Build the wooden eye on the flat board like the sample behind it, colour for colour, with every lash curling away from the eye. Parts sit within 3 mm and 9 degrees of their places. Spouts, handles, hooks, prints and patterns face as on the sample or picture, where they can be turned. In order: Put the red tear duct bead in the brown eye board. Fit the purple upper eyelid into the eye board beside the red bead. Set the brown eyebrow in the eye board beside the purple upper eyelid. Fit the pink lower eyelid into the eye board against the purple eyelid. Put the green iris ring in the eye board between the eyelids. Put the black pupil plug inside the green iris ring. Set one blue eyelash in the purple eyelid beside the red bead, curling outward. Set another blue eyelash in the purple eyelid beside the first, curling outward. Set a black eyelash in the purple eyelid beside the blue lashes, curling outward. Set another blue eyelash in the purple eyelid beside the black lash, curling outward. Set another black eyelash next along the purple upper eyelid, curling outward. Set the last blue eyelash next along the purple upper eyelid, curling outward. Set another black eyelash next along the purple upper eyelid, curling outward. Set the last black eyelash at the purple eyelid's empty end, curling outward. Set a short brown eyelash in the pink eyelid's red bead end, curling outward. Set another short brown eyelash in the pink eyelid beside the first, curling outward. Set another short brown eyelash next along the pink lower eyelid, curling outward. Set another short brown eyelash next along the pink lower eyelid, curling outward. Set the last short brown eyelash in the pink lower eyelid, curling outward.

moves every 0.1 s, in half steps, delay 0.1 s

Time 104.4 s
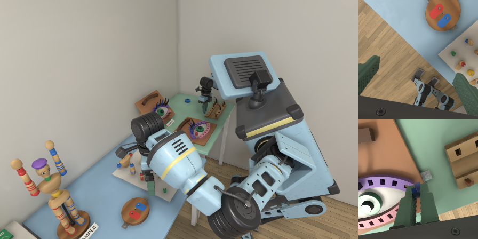C532 R541670535501600501565499576008e605614571 L474631353500600500492500600110e528609310

R434536432499508502500e409490476
R456540456e437502481
R476536477499502502500
R490522492
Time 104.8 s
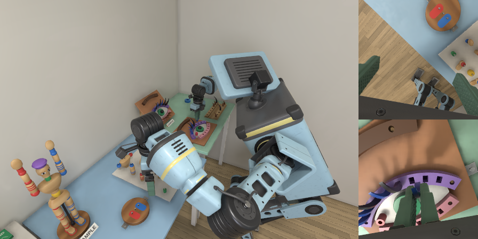C532 R529677522501600501569499573008e590613567 L474631353500600500492500600110e528609310

hold
hold
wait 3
R500502500
R498504499500502500500
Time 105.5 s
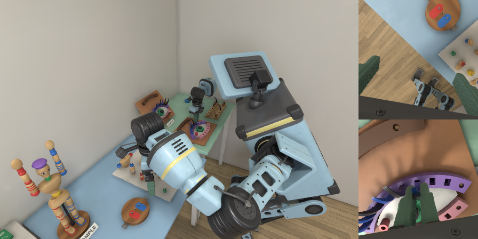C532 R528679521500600501569499572008e590613567 L474631353500600500492500600110e528609310

R500508500
R500512500
R500512500
R500512500
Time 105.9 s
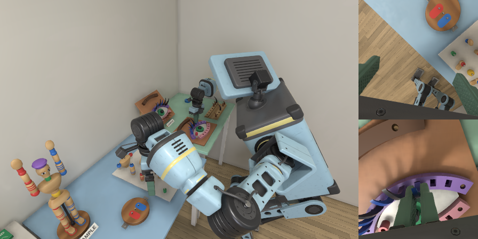C532 R528681521500600501570499572008e589614567 L474631353500600500492500600110e528609310

R500512500
R500512500
R500514500
R500516500
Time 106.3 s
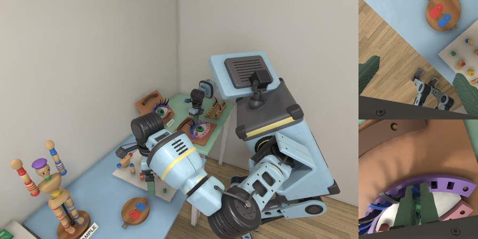C532 R528683521500600501570500572008e589615566 L474631353500600500492500600110e528609310

R500514500
R500500500
hold
hold
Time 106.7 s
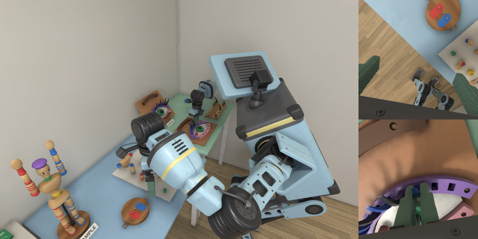C532 R528684521500600501570499572008e589614566 L474631353500600500492500600110e528609310

hold
hold
hold
R500500500500500500510
R499500502500500500504
